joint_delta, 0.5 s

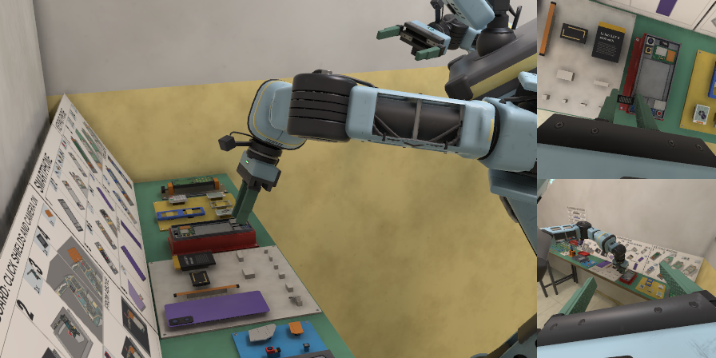R joints 114 120 -61 140 -4 39 -83, 323 -291 361, 54 84 -7, 79 -48 37, 110. L joints 132 23 -109 93 -102 81 103, 597 136 69, 34 22 -91, 52 -85 -1, 29. Torso joints 379. Base. Camera 194 1258 501, 28 -92 -29, -96 -28 -4

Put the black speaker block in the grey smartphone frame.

R501500497501500500498500 L474446506426491492479498 T501 B500500500
